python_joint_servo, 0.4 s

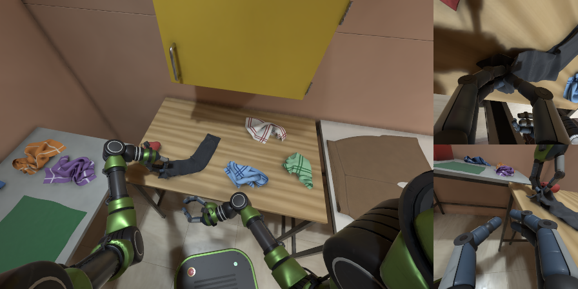R joints -18 -17 95 72 -80 -13, 367 80 800, 48 85 -21, 87 -42 26, 14, tips 0 -16 145, 12 15 147, -12 15 147. L joints 12 15 84 62 -100 95, 558 172 818, 3 -35 -94, 8 -93 35, 0, tips 0 7 143, 12 -9 145, -12 -8 145. Torso joints 600. Base. Head -9 54. Camera 105 -11 1595, 57 -9 -81, -15 -99 0
right.servo_j([-0.321, -0.298, 1.663, 1.265, -1.397, -0.226])
right.gripper.move(0.014)
right.move_thumb(0.000, -0.016, 0.145)
right.move_index(0.012, 0.015, 0.147)
right.move_middle(-0.012, 0.015, 0.147)
left.servo_j([0.202, 0.253, 1.471, 1.076, -1.749, 1.651])
left.gripper.move(0.000)
left.move_thumb(0.000, 0.007, 0.143)
left.move_index(0.012, -0.009, 0.145)
left.move_middle(-0.012, -0.008, 0.145)
torso.move(0.600)
base.move(0.000, 0.000, 0.000)
head.move(-0.152, 0.951)

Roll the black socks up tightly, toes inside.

right.move_thumb(0.000, -0.017, 0.146)
left.servo_j([0.204, 0.176, 1.566, 1.071, -1.694, 1.705])
left.move_thumb(0.000, 0.004, 0.142)
left.move_index(0.012, -0.006, 0.145)
left.move_middle(-0.012, -0.006, 0.144)
head.move(-0.152, 0.949)
